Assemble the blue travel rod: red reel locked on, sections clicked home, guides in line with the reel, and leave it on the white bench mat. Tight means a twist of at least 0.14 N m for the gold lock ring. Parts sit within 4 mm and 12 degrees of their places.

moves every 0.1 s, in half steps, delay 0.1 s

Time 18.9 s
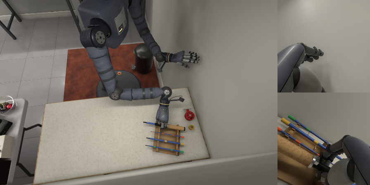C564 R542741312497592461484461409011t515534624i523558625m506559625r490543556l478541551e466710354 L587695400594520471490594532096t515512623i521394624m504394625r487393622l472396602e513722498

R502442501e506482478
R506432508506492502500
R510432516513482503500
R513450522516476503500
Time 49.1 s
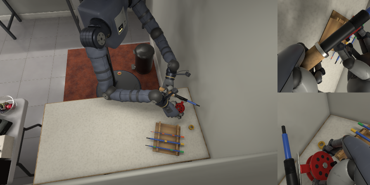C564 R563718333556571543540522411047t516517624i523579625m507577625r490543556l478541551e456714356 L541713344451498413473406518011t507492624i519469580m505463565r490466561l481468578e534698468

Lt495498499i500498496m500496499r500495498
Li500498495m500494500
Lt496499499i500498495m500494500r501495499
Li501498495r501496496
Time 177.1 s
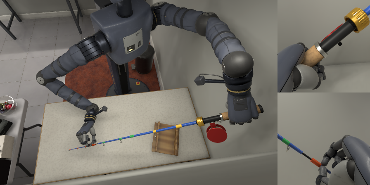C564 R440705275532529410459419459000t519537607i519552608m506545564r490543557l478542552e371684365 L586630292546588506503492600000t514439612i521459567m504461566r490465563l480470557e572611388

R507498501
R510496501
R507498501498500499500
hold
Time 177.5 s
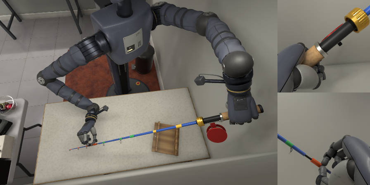C564 R442704275532529410459419459000t519537607i519552608m506545564r490543557l478542552e372685364 L586630292546588506503492600000t514439612i521459567m504461566r490465563l480470557e572611388

hold
hold
R506498502t501507496i501494497
R511494502500500503500i501493496
R514492502t501508495m500500499r500500499
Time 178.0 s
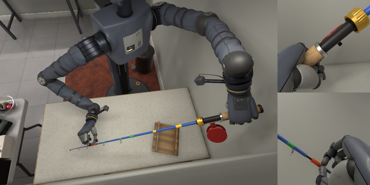C564 R443703275531529410459418460000t519537607i520552608m506545564r490543557l478542552e372686364 L586630292546588506503492600000t514439612i521459567m504461566r490465563l480470557e572611388

R514492502l500500499
R514492502
R516492503
R519490503t502510494i501492495
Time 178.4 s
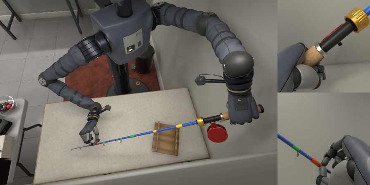C564 R446702276531529409459418460000t518537607i519552608m506545563r490543556l478542551e373687364 L587629292546589506503492600000t514439612i521459567m504461566r489465563l480470557e573611388

R519488503t503512493i502490494
R521486503t503513492i502489493
R521484503498498499500t504515491i503488492
R521484503t502516490i503486490e503500487
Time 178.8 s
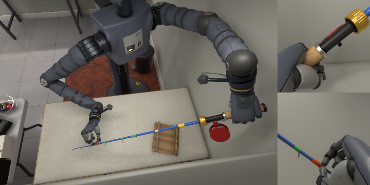C564 R448701276530530409459418459000t518537607i519552608m506545563r490543556l478542551e374689363 L589629293545589506502492600000t514439612i521459567m504461566r489465563l480470557e573611388

R520486504i503485489
R519486503
hold
R509492502
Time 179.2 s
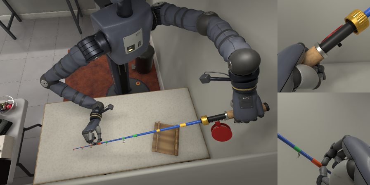C564 R449700276530530409459419459000t517537607i519552608m506545563r490543556l478542551e374689362 L589628293544589506502492600000t514439612i521459567m504461566r489465563l480470557e573611388

R499498502
R493504502
R489506501
R490506499
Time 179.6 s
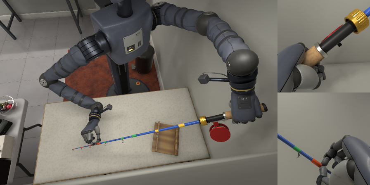C564 R447701276531529410459418459000t518537607i519552608m506545563r490543556l478542551e373687363 L588629292545589506503492600000t514439612i521459567m504461566r489465563l480470557e573611388

R490508499
R490508499 L497504500500500500500
R490508499t502515491i503487491 L499502502
Rt501513492i502488492
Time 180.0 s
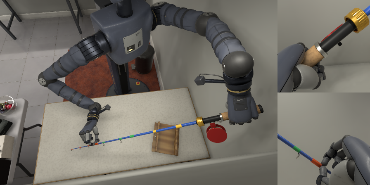C564 R445702276532529410459418460000t518537607i519552608m506545563r490543556l478542551e372686364 L586630292546589506503491600000t514439612i521459567m504461566r489465563l480470557e572611387

Rt501514491i503487491
Rt501516490i503486490
R497506500i503485489
B499500500
B491500495
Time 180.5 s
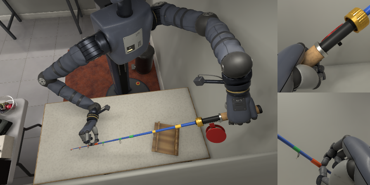C564 R444702275532529410459418460000t518537607i519552608m506545563r490543556l478542551e372686364 L586630292547588506503491600000t514439612i521459567m504461566r489465563l480470557e572611387

B478500485
B463501470
R485500511 L491488513 B452502458
B446503455
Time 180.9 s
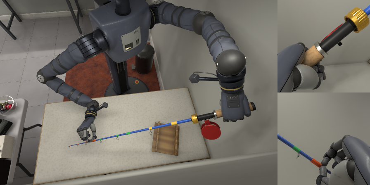C564 R434703285529529409458418461000t518537607i519552608m506545563r490543556l478542551e360686380 L576631297546589505506491599000t514439612i521459567m504461566r489465563l480470557e561611395

B445504455
L507500501 B449504459
B458503468
B472503479
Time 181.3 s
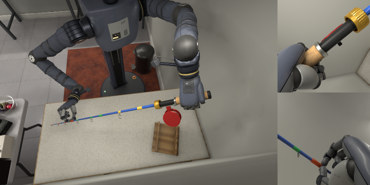C564 R402702311518528406453418466000t518537607i519552608m506545563r490543556l478542551e343686411 L544630306547588499518491598000t514439612i521459567m504461566r489465563l480470557e544611403

R504506495 L513502498 B487502490
R504506493 L504506493500500503500 B515501512
R504506493 B524502519
hold
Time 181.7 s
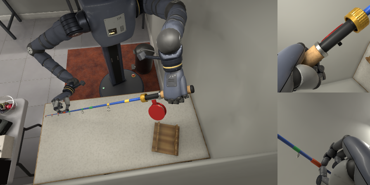C564 R399702313517528406453418467000t518537607i519552608m506545563r490543556l478542551e344686408 L540628308548588498519492598000t514439612i521459567m504461566r489465563l480470557e545611402

hold
hold
hold
L488490519498500499500
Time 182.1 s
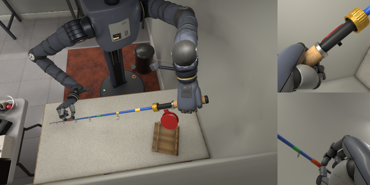C564 R404703309518529406454418466000t518537607i519552608m506545563r490543556l478542551e344685408 L546631304547589500518491598000t514439612i521459567m504461566r489465563l480470557e547611402

hold
hold
hold
L498498506
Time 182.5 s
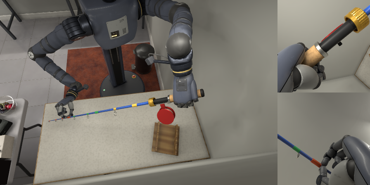C564 R404703309518529406454418466000t518537607i519552608m506545563r490543556l478542551e345686408 L546631304547588500517491598000t514439612i521459567m504461566r489465563l480470557e545611401

hold
L495496509 B500500500
hold
R505504494
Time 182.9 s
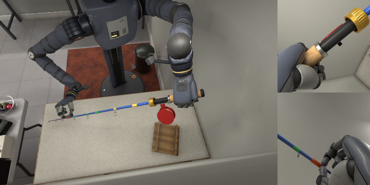C564 R403702310518529406453418466000t518537607i519552608m506545563r490543556l478542551e345686408 L545630306547588499518491598000t514439612i521459567m504461566r489465563l480470557e546611401

hold
hold
hold
hold
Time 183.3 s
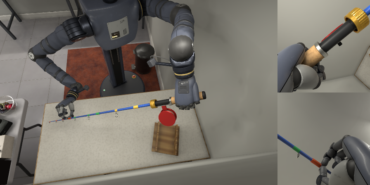C564 R403702309518529406454418466000t518537607i519552608m506545563r490543556l478542551e345686407 L546630305547588500517491598000t514439612i521459567m504461566r489465563l480470557e546611401

hold
Rt500512492i502489492e493484483
Rt500508495i501493495e486462458
Re485448439
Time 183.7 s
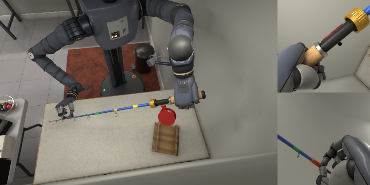C564 R403702309518529406454418466000t518537607i519552608m506545563r490543556l478542551e343682403 L546630305547588500517491598000t514439612i521459567m504461566r489465563l480470557e546611401

Re489446434
Re494448437
Re500450439
R502502501t500510495i502491495e503454445
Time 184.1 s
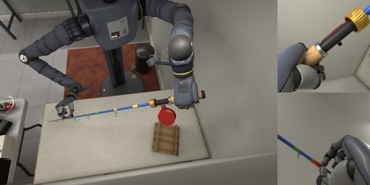C564 R403702309518529406454418466000t518537607i519552608m506545563r490543556l478542551e342672390 L545630305547588500517491598000t514439612i521459567m504461566r489465563l480470557e546611401

Rt500509495i502492495e505460451
Ri501493496e507466458
Rt500508495e509470463
Re508472467
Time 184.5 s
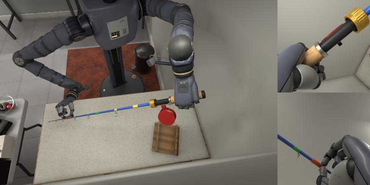C564 R403702310518528406453418466000t518537607i519552608m506545563r490543556l478542551e344666381 L545630305547588500517491598000t514439612i521459567m504461566r489465563l480470557e546611401

Re507474471
Re507478477
R500502500e506478478
Re506482481
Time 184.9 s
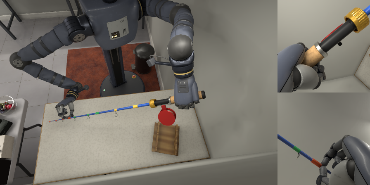C564 R403702310518529406454418466000t518537607i519552608m506545563r490543556l478542551e346663376 L545630305547588500517491598000t514439612i521459567m504461566r489465563l480470557e546611401

hold
Rt500505497i501495497e503484487
R502502501t500501499i500499499
R503498500t500499500i500501500
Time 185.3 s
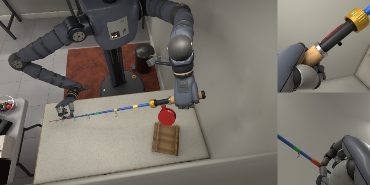C564 R403702309518528406453418466000t518537607i519552608m506545563r490543556l478542551e347661374 L545630305547588500517491598000t514439612i521459567m504461566r489465563l480470557e545611401

R503500503t500497500i500503500
R502500504t500496500i499504500
R500500506t500494500i499507500m500500501r500500501l500500501
R499498510t499488501i498517499m500499505r500498504l500499503
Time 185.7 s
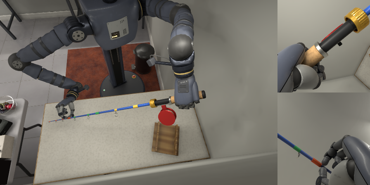C564 R403702310518529406454418466004t518532607i518557608m506545563r490543556l478542551e346661374 L545630305547588500517491598000t514439612i521459567m504461566r489465563l480470557e545611401

R496494523t498482502i497526498m500498507r500499503l501497504
R494490537500498500500t497483509i497525510m500498508r500498506l500499504 L499508504
R495482549502492504500t498482515i498519518m500500506l500500502 L494532510497498503500
R502474549502486507500t502482514i500514515r500500504l500500502 L488562514495498509500
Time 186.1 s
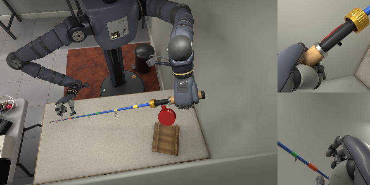C564 R403700316519529406454418465036t515514614i515585615m506543571r490541562l478540555e345656374 L545632305547588500517491598000t514439612i521459567m504461566r489465563l480470557e548613402

R521468537501478511500t503488507m500500502r500500502 L484590512494498513500
R538464520501470514500t500496502r500500502l501500502 L481608510494496516500e550544512
R553464506504466517500t498499500m500500501r500500502 L478616507494494519500e543548509
R565466496503464518500l500500502 L475616507493492520500e539550510
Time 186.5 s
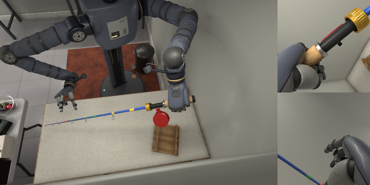C564 R409693323533533412470415456055t516500625i515595626m506543574r490540565l479539557e345642374 L541652308539592497515497599000t514439612i521459567m504461566r489465563l480470557e560623405

R576468492501462520500r500500501 L475614510490492520500
R584472492503460524500 L478610513487492518500
R590476491503458527500l501500501 L480602517485490517500
R593482491503460527500 L480596520485488514500
